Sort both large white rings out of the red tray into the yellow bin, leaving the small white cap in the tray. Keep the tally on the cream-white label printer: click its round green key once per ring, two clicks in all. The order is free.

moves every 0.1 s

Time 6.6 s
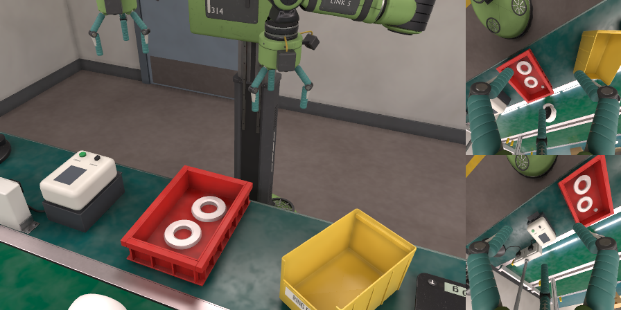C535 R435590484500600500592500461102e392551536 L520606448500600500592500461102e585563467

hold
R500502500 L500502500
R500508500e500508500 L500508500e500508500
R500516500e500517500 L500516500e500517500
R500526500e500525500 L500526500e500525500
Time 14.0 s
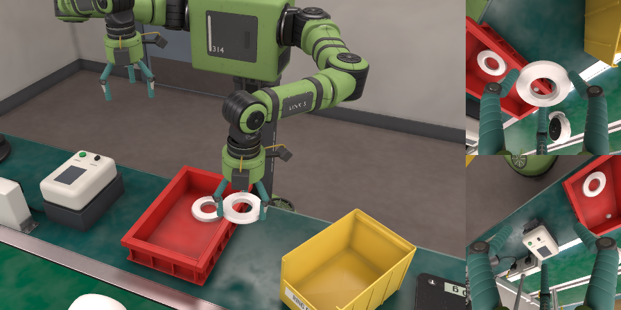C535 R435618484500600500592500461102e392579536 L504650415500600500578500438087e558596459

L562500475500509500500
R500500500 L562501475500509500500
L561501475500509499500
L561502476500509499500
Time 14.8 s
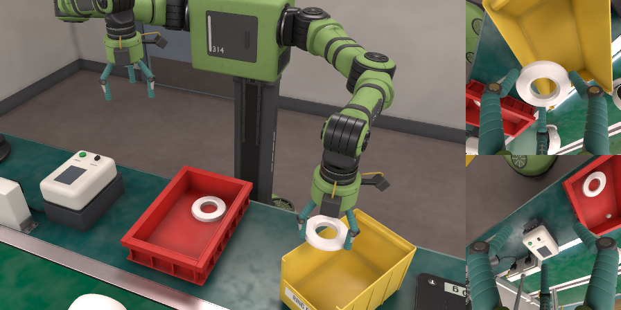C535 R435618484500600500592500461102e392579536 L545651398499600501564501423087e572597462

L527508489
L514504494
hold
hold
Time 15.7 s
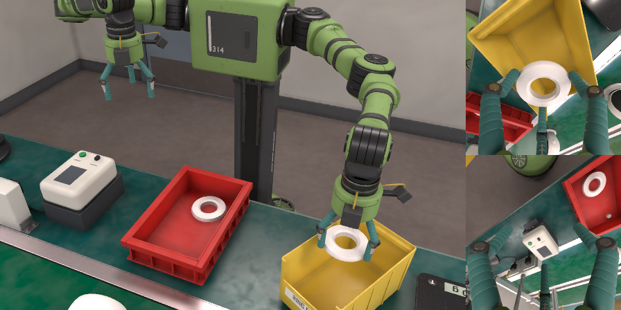C535 R435618484500600500592500461102e392579536 L552656395500600500561500421087e572598462

L502551500
L501559500
L501562500
L500559500
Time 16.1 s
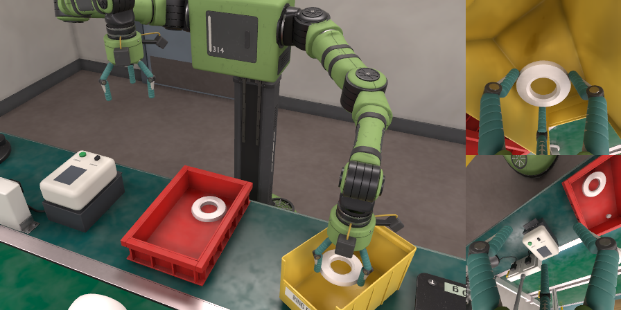C535 R435618484500600500592500461102e392579536 L552675395500600501560501420087e569606462

L500548500
L500536500
L500521500
L500511500499500500515
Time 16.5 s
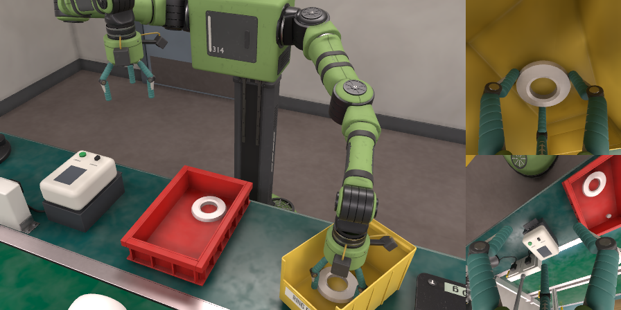C535 R435618484500600500592500461102e392579536 L552687395500600500560500420087e564613462

hold
hold
hold
hold
hold
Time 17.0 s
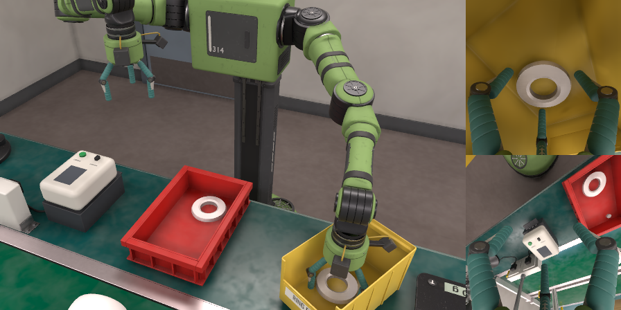C535 R435618484500600500592500461102e392579536 L552688395500600500560500420102e564614462

L500484500
L500467499
L500448499
L500439500e518468499
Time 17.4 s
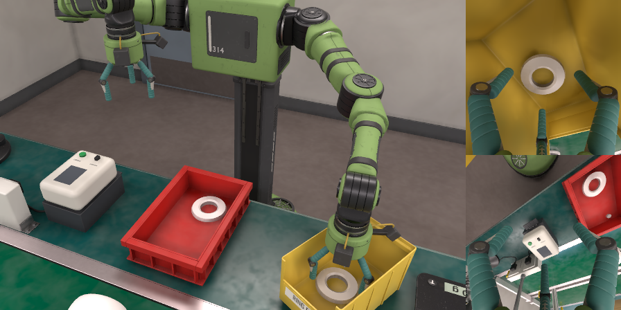C535 R435618484500600500592500461102e392579536 L552676394500600499560500420102e568610462

L499433501
L496434504501501500500
L482446515501506500500
L468460527501512500500
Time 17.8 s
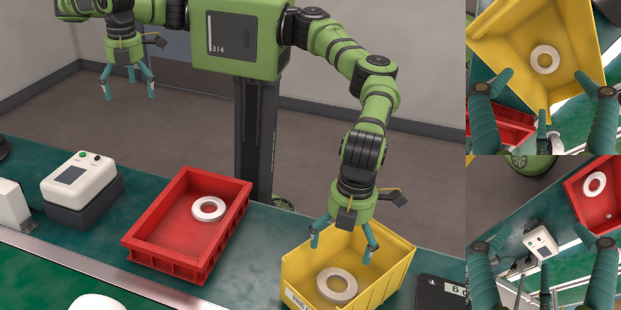C535 R435618484500600500592500461102e391579536 L549656397500600499557500418102e573599462

L454475537501516500500
L449484541501518500500
L446491543501519500500e504496501
L445495544501519500500e498496499
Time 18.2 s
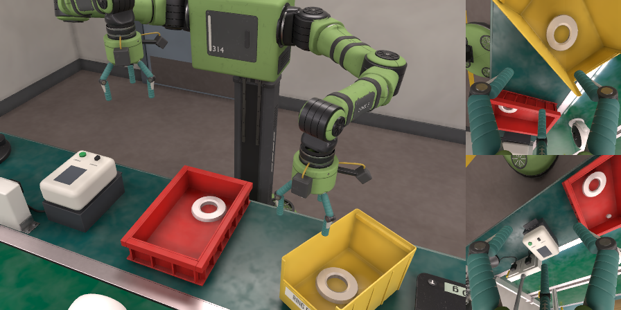C535 R435618484500600500592500461102e392579536 L533650411500600499539499408102e578597464

L445498544501519500500
L445500544501519500500
L445501544501519501500
L445502544501519501500
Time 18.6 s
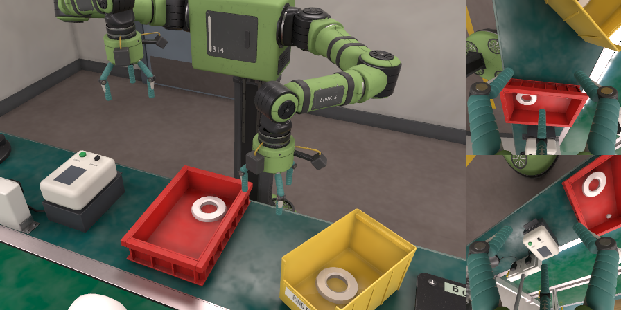C535 R435618484500600500592500461102e392579536 L515649426500600499518499402102e575597463

L445504544501519501500
L446507544501519500500e470502492
L446512543501519500500e465502492
L448517542500518500500
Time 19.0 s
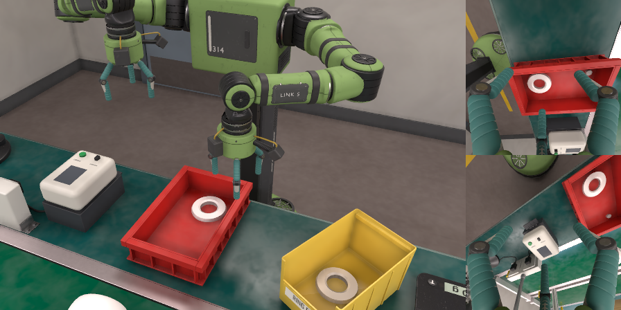C535 R435618484500600500592500461102e392579536 L496652441500600500496500400102e565598460

L451526539500517501500
L457534535500515501500
L468540526501511501500
L480541516501507500500
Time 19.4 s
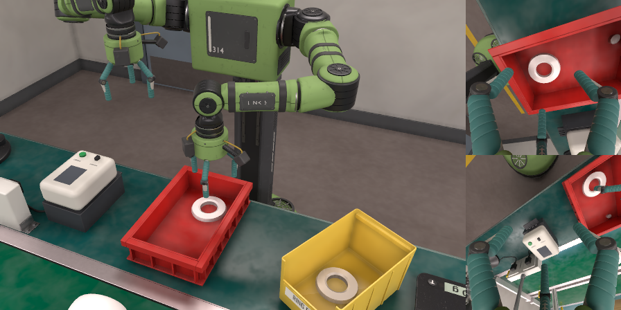C535 R435618484500600500592500461102e392579536 L483663452500600500479500402102e553603459

L491530507500504500500
L496516503
L499505501
hold
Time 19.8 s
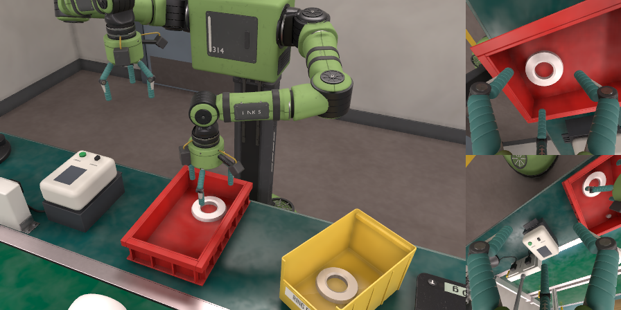C535 R435618484500600500592500461102e392579536 L481669453500600500477500403102e551607459

hold
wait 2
L500517499
L499534499
L499545500
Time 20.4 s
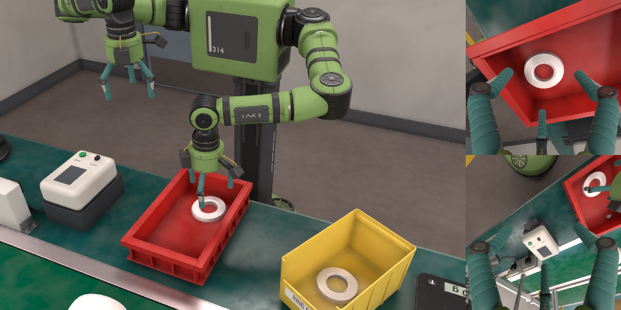C535 R435618484500600500592500461102e392579536 L481674453500600500477500403102e550609460

L499541500
L500528500
L500515500
L500506500
